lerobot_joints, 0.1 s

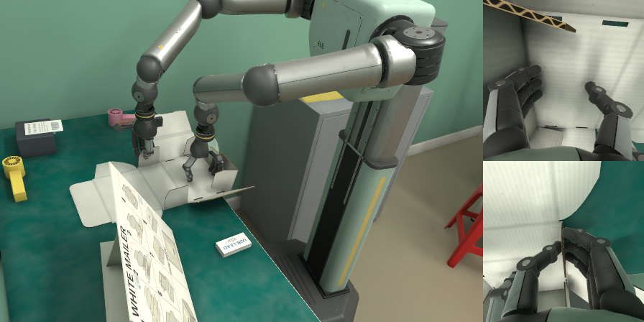R joints 88 15 -129 63 -56 12 -139, 622 -197 857, 1 -7 -100, 20 -98 7, 0, tips 0 -9 145, 23 7 146, 0 7 146, -23 7 147. L joints 76 -9 -115 70 -64 -5 1, 450 -94 820, -1 0 -100, 98 19 -1, 70, tips 0 45 145, 23 -43 147, 0 -43 147, -23 -43 147. Torso joints 838. Base. Camera 771 906 1622, -34 -75 -57, -93 34 12
{"right_j1.pos": 88.0, "right_j2.pos": 15.1, "right_j3.pos": -128.8, "right_j4.pos": 63.0, "right_j5.pos": -56.0, "right_j6.pos": 12.0, "right_j7.pos": -138.7, "right_grip.pos": 0, "right_thumb_x.pos": 0.0, "right_thumb_y.pos": -8.7, "right_thumb_z.pos": 144.5, "right_index_x.pos": 23.0, "right_index_y.pos": 7.1, "right_index_z.pos": 146.3, "right_middle_x.pos": 0.0, "right_middle_y.pos": 7.2, "right_middle_z.pos": 146.5, "right_ring_x.pos": -23.0, "right_ring_y.pos": 7.0, "right_ring_z.pos": 146.7, "left_j1.pos": 75.7, "left_j2.pos": -8.8, "left_j3.pos": -114.7, "left_j4.pos": 69.7, "left_j5.pos": -64.2, "left_j6.pos": -5.3, "left_j7.pos": 1.3, "left_grip.pos": 56, "left_thumb_x.pos": 0.0, "left_thumb_y.pos": 44.8, "left_thumb_z.pos": 145.0, "left_index_x.pos": 23.0, "left_index_y.pos": -42.9, "left_index_z.pos": 146.9, "left_middle_x.pos": 0.0, "left_middle_y.pos": -42.9, "left_middle_z.pos": 146.9, "left_ring_x.pos": -23.0, "left_ring_y.pos": -43.0, "left_ring_z.pos": 146.6, "t1.pos": 837.8, "forward.pos": 0.0, "left.pos": 0.0, "turn_left.pos": 0.0}

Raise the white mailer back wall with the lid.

{"right_j1.pos": 88.0, "right_j2.pos": 15.0, "right_j3.pos": -128.8, "right_j4.pos": 62.9, "right_j5.pos": -56.0, "right_j6.pos": 12.1, "right_j7.pos": -138.8, "right_grip.pos": 0, "right_thumb_x.pos": 0.0, "right_thumb_y.pos": 6.1, "right_thumb_z.pos": 137.6, "right_index_x.pos": 23.0, "right_index_y.pos": 1.3, "right_index_z.pos": 143.2, "right_middle_x.pos": 0.0, "right_middle_y.pos": -0.3, "right_middle_z.pos": 143.2, "right_ring_x.pos": -23.0, "right_ring_y.pos": -1.2, "right_ring_z.pos": 143.0, "left_j1.pos": 75.3, "left_j2.pos": -8.8, "left_j3.pos": -115.2, "left_j4.pos": 69.6, "left_j5.pos": -63.6, "left_j6.pos": -6.2, "left_j7.pos": 1.3, "left_grip.pos": 54, "left_thumb_x.pos": 0.0, "left_thumb_y.pos": 44.2, "left_thumb_z.pos": 145.4, "left_index_x.pos": 23.0, "left_index_y.pos": -40.3, "left_index_z.pos": 147.4, "left_middle_x.pos": 0.0, "left_middle_y.pos": -41.3, "left_middle_z.pos": 147.4, "left_ring_x.pos": -23.0, "left_ring_y.pos": -43.4, "left_ring_z.pos": 147.4, "t1.pos": 837.2, "forward.pos": 0.1, "left.pos": 0.0, "turn_left.pos": 0.0}
